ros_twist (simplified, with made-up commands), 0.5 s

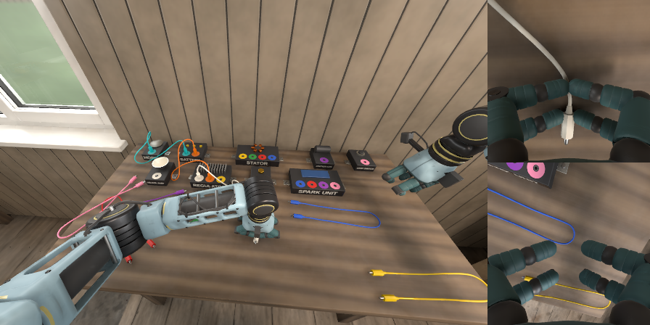R 484 -378 146, 17 7 -98, 34 -94 -1, 22, tips 19 -19 109, 19 20 109, -19 19 109, -19 -19 109. L 410 -12 -7, 14 -1 -99, -3 -100 0, 0, tips 19 7 107, 19 -7 107, -19 -12 106, -19 12 106. Base. Camera 136 5 528, 73 6 -68, 8 -100 0

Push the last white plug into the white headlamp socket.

right_twist: {linear: {x: 0.000, y: 0.000, z: 0.000}, angular: {x: 0.00, y: 0.00, z: 0.00}}
right_gripper: {position: 0.023}
right_thumb: {thumb_x: 0.000, thumb_y: 0.000, thumb_z: 0.000}
right_index: {index_x: 0.000, index_y: 0.000, index_z: 0.000}
right_middle: {middle_x: 0.000, middle_y: 0.000, middle_z: 0.000}
right_ring: {ring_x: 0.000, ring_y: 0.000, ring_z: 0.000}
left_twist: {linear: {x: 0.002, y: 0.001, z: 0.019}, angular: {x: 0.00, y: 0.00, z: 0.00}}
left_gripper: {position: 0.023}
left_thumb: {thumb_x: 0.000, thumb_y: 0.006, thumb_z: 0.000}
left_index: {index_x: 0.000, index_y: -0.007, index_z: 0.003}
left_middle: {middle_x: 0.000, middle_y: -0.011, middle_z: 0.003}
left_ring: {ring_x: 0.000, ring_y: 0.014, ring_z: 0.005}
cmd_vel: {linear: {x: 0.000, y: 0.000}, angular: {z: 0.000}}
